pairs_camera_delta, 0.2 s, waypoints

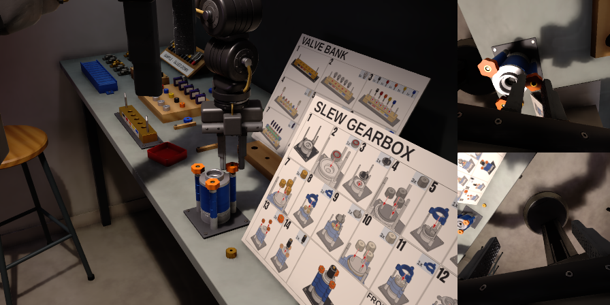R -53 -84 434, 1 89 46, -16 45 -88, 110. L 7 19 941, 1 89 46, 100 -3 3, 25. Camera 567, -1 -89 -46

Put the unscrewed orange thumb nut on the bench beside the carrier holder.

R: position x=-1 y=+0 z=+0 | L: position x=+0 y=-3 z=-1 rotation rx=-0.4 ry=-26.2 rz=-13.5 grip=-24
